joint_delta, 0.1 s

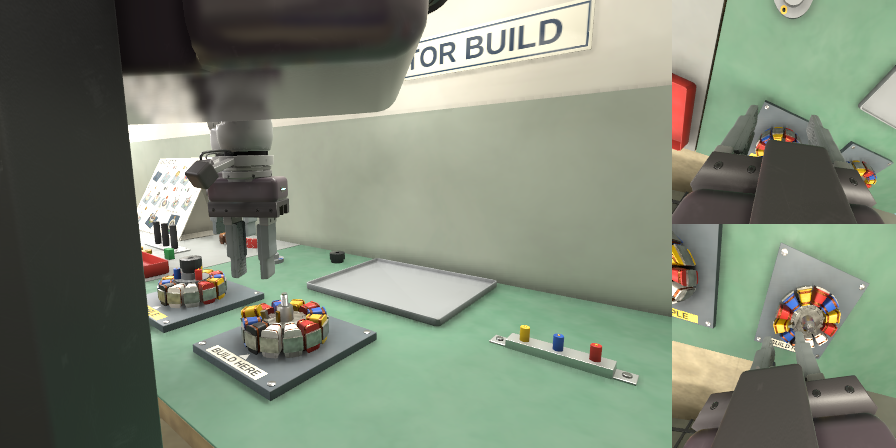R joints -39 30 51 105 0 -6 46, 255 -32 111, 0 0 -100, -12 -99 0, 31. L joints -11 62 25 56 0 38 -9, 543 98 112, -1 0 -100, -34 -94 0, 71. Torso joints 859. Base. Camera -258 -197 259, 98 10 -17, 9 -100 -2

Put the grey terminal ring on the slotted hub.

R500500500499500501500500 L500501500499500501499500 B501502494
